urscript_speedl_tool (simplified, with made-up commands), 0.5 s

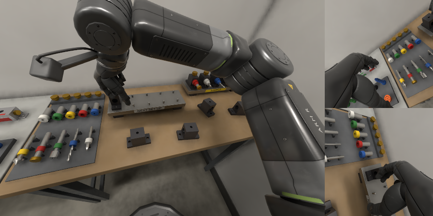R -120 236 264, 24 97 7, -77 15 62, 58, tips 15 10 125, 24 83 125, 6 83 126, -10 40 66, -22 39 59. L -377 149 79, 0 100 0, 25 0 -97, 96, tips 15 12 123, 21 -106 124, 4 -106 125, -13 -107 122, -28 -104 102. Base. Head -15 31. Camera 361, 5 72 69, 100 -7 0

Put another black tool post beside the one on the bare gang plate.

right: speedl(in_tool([0.023, -0.073, 0.006, -0.15, 0.12, -0.69]), a=5)
right: rq_move(100)
right: set_thumb([0.000, 0.000, 0.000])
right: set_index([0.000, 0.000, 0.000])
right: set_middle([0.000, 0.000, 0.000])
right: set_ring([0.000, 0.000, 0.000])
right: set_little([0.000, 0.000, 0.000])
left: speedl(in_tool([0.000, 0.000, 0.000, 0.00, 0.00, 0.00]), a=5)
left: rq_move(0)
left: set_thumb([0.000, 0.000, 0.000])
left: set_index([0.000, 0.000, 0.000])
left: set_middle([0.000, 0.000, 0.000])
left: set_ring([0.000, 0.000, 0.000])
left: set_little([0.000, 0.000, 0.000])
set_base([0.000, 0.000, 0.000])
set_head([0.00, 0.00])
